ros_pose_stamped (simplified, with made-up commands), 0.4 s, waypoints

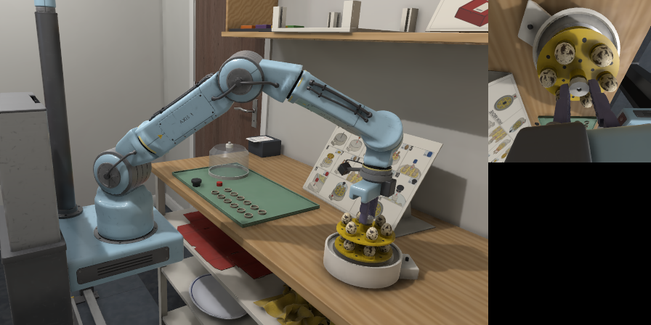R 502 -440 141, 0 0 -100, -97 -24 0, 26. Base. Camera -208 -975 514, 53 80 -30, 84 -54 4
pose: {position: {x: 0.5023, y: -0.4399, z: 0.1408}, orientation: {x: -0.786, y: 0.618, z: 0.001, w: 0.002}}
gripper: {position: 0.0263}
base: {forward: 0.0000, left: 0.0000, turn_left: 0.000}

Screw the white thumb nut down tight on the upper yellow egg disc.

pose: {position: {x: 0.4995, y: -0.4523, z: 0.1392}, orientation: {x: -0.422, y: 0.907, z: 0.003, w: -0.001}}
gripper: {position: 0.0187}
base: {forward: 0.0000, left: -0.0002, turn_left: 0.000}
